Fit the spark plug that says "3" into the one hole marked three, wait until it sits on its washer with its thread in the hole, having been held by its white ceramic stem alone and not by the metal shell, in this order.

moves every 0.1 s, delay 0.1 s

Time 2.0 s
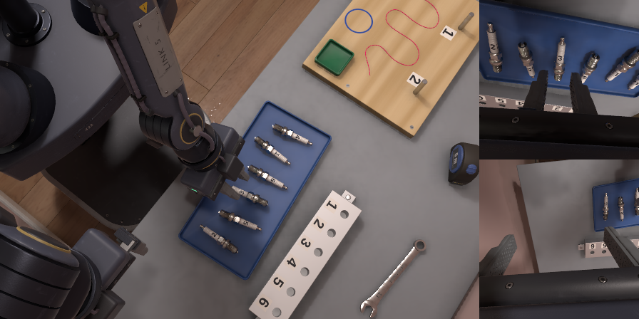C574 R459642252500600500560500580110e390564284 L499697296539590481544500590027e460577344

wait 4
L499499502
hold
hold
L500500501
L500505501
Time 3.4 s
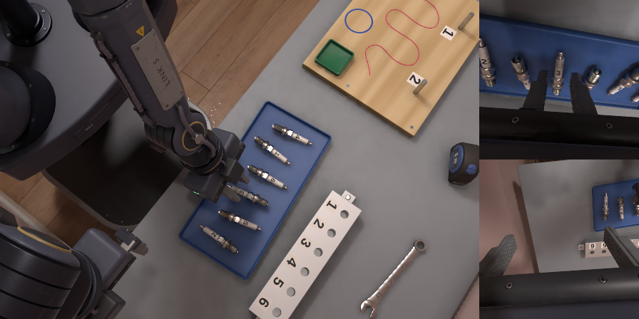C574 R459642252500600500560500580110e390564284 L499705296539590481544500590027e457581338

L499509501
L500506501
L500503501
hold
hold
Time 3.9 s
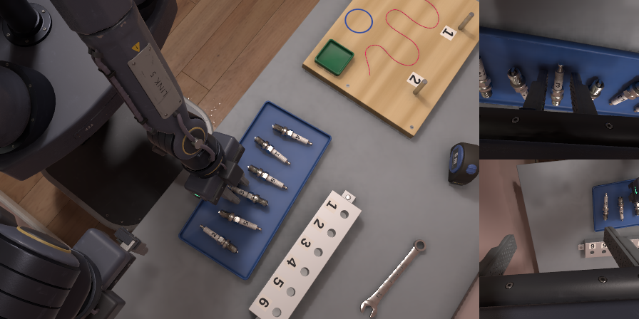C574 R459642252500600500560500580110e390564284 L499708296539590481545500590027e454585334

L500500501500500499473
hold
hold
hold
hold
hold
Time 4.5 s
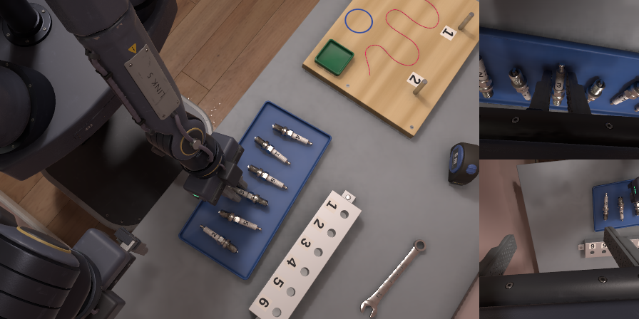C574 R459642252500600500560500580110e390564284 L498708296540590481545500589011e453586334

hold
hold
L501494501499499502500
L501487500499498504500
L500484498499496507500
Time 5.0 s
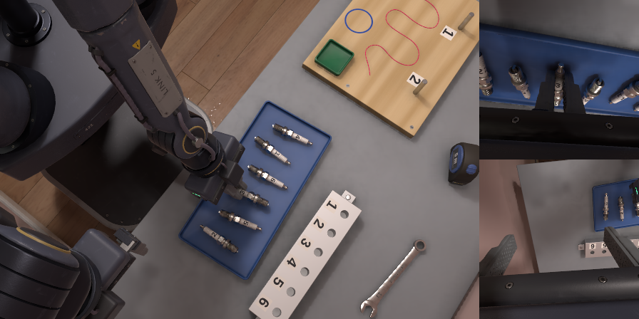C574 R459642252500600500560500580110e390564284 L499707296538590480544501590009e454585335

L500484495498494511500e554487529
L502483493497492514500
L504481492496491516500
L505481492496491517500
L506482491497491517500
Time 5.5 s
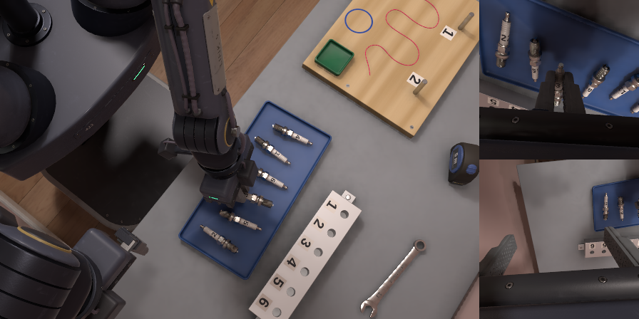C574 R459642252500600500560500580110e390564285 L500698292519596480529514595009e480579350

L507484490497491517500
L508486489496491517500
L509487489496491516500
L510487488497491516500
L511488488497491517500
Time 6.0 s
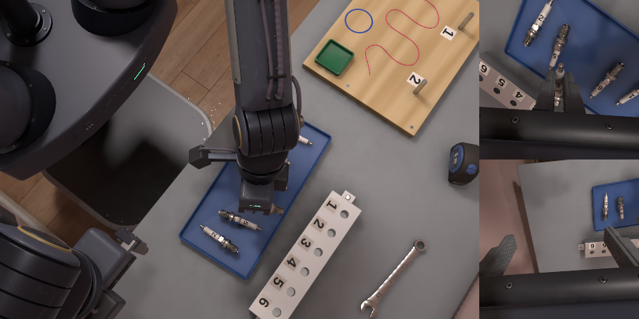C574 R459642252500600500560500580110e390564285 L504690286492597476507525597009e499584361

L512490488496491517500
L513491488496491516500
L513492489497491516500
L514492489497491516500
L515493489496491516500
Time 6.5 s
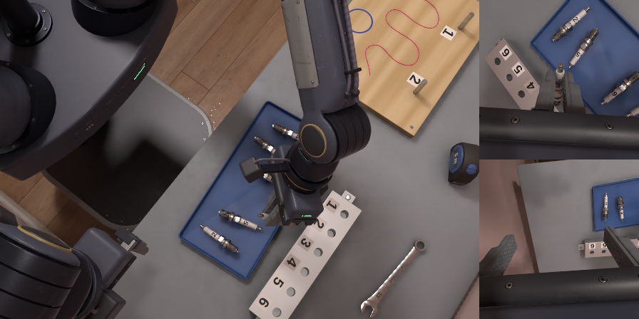C574 R459642252500600500560500580110e390564285 L511685279468589467482528594009e511595365

L515495489496491517500
L515496489497490517500
L515497490497490516500
L515497490496491516500
L514499492496491516500
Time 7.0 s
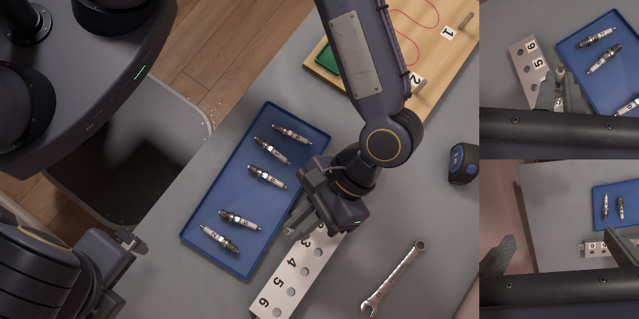C574 R459642252500600500560500580110e390564285 L520683273449573455457524587009e520608366

L514500492497490517500
L514501493497491517500
L514502494496491516500
L513503495496490516500
L512503497497491516500
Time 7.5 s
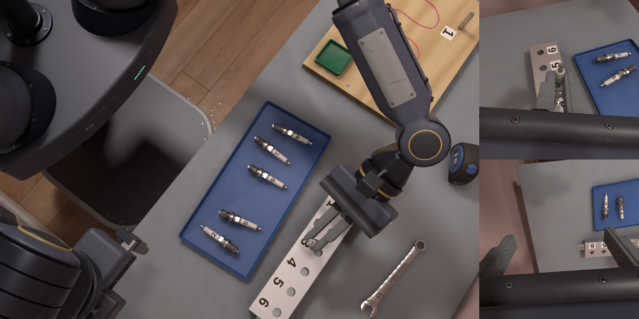C574 R459642252500600500560500580110e390564285 L528684269439552441437513577009e525623366

L510504498497492514500
L507504499497493512500
L505505499498495508500
L503506500499497504500
L501503500
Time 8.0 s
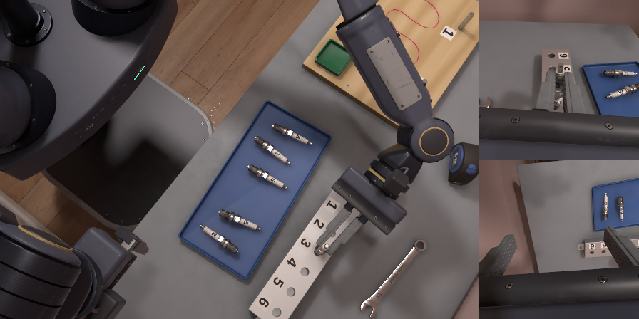C574 R459642252500600500560500580110e390564285 L532687268437536431427501568009e527635367

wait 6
L499499500
hold
hold
hold
L499500501
L499501500501500501500
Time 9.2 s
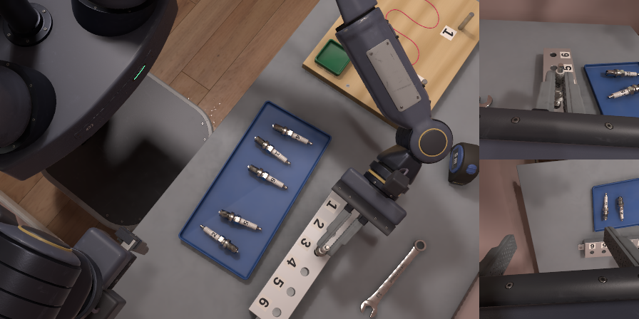C574 R459642252500600500560500580110e390564285 L533687267437536431426501567009e528636367

L499502500
L499503500
L499503501
L499503501
L499504501
